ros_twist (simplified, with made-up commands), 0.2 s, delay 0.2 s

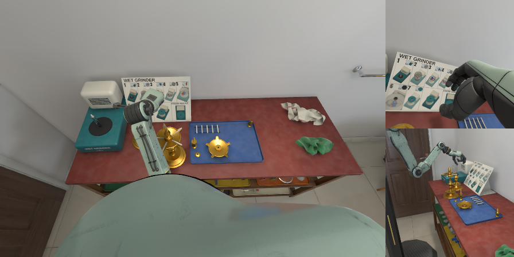R 679 -59 309, 36 3 -93, 68 -70 24, 47, tips 20 23 148, 31 89 150, 8 89 149, -14 48 79. Base. Head -23 57. Camera 94 -28 939, 50 -22 -84, -40 -92 0

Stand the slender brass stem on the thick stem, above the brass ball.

twist: {linear: {x: -0.115, y: -0.195, z: 0.029}, angular: {x: -0.46, y: 0.02, z: 0.50}}
gripper: {position: 0.048}
thumb: {thumb_x: 0.000, thumb_y: 0.000, thumb_z: 0.000}
index: {index_x: 0.000, index_y: 0.000, index_z: 0.000}
middle: {middle_x: 0.000, middle_y: 0.000, middle_z: 0.000}
ring: {ring_x: 0.000, ring_y: 0.000, ring_z: 0.000}
cmd_vel: {linear: {x: 0.000, y: 0.000}, angular: {z: 0.00}}
head: {pan: 0.00, tilt: 0.00}
